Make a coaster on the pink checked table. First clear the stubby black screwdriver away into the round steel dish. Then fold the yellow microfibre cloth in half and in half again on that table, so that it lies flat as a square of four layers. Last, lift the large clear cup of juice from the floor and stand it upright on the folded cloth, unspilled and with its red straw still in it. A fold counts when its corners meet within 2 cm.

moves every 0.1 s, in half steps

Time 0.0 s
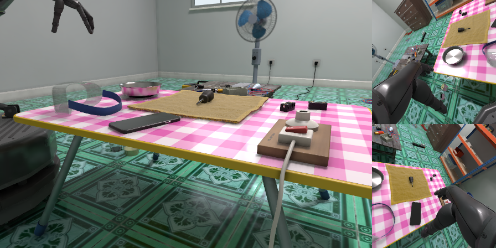C517 R459462393500600500596500527096t515488623i521606624m504606625r487607622l472604602e386458346 L399484487500600500404500473096t515512623i521394624m504394625r487393622l472396602e307470499

R498498502 L498498500
R498506502e501504494 L498506500e497506488
R498526500500500502500e505514484 L498524500500500502500e490518453
R498546500e510530475 L496556500497500506500e484530428
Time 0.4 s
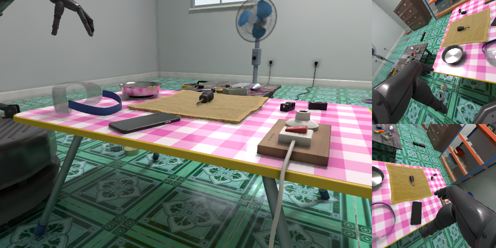C517 R459466392499600500596501527096t515488623i521606624m504606625r487607622l472604602e386459345 L399488487499600500404499473096t515512623i521394624m504394625r487393622l472396602e306471495

R500556500500500502500e512540473 L490586499497500510500e483540446
R500554502e512542473 L486600499497500514500e488544479
R500544502e517538471 L484596497497500514500e492546497
R498526502500500498500e525532472 L486574497497500510500e498548498
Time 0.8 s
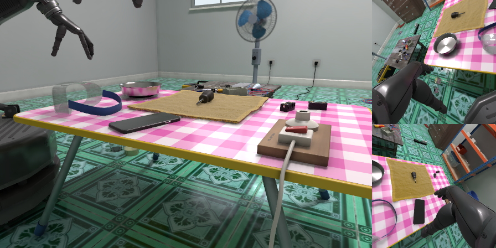C517 R459477393498600500596502527096t515488623i521606624m504606625r487607622l472604602e388467339 L396507486490599497404489473096t515512623i521394624m504394625r487393622l472396602e303479488

R498504500500500496500e525516472 L492540499497500506500e502538496
R498492500e514498481
hold
L496500500
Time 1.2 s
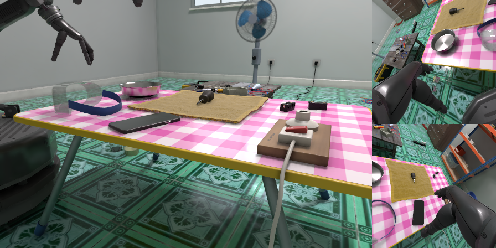C517 R459476392500600500596500527096t515488623i521606624m504606625r487607622l472604602e391468335 L395510486488599496405488473096t515512623i521394624m504394625r487393622l472396602e304484488

hold
hold
R511506511500504500500t500504501i500497501m500496500r500496500l500497502
R526512525500508500500t500509501i500491501m500491500r500491500l500493504
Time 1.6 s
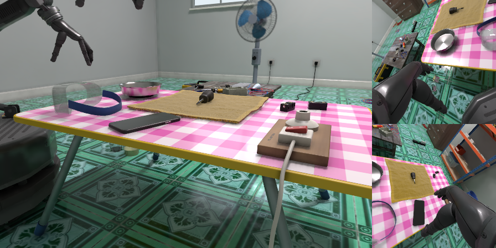C517 R460478394500600500597500526096t515491624i521603625m504604625r488604622l472602603e392469336 L395510486488599497405487473096t515512623i521394624m504394625r487393622l472396602e303484488

R544524543500516500500t500511501i500489501m500488500r500488500l500491504
R561534558500522500500t500513500i500488500m500488500r500488500l501491504
R570540567500524498500t500503500i500499500m500499500r500495500l501496502
R575542572500526498500t500513501i500494501m500497500r500495500l500496502
